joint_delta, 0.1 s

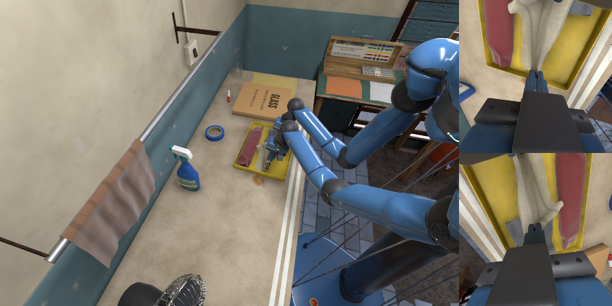R joints 31 6 111 11 -106 -112, 455 -397 942, 25 6 -97, 96 -10 24, 2. L joints -54 38 61 -9 -88 -41, 466 -267 941, 24 -7 -97, -97 7 -24, 4. Torso joints 742. Base. Camera 455 525 1845, 18 -64 -75, -97 -26 -1

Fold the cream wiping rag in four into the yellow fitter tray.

R500499502500500500498 L500498504500498500496 B500500500
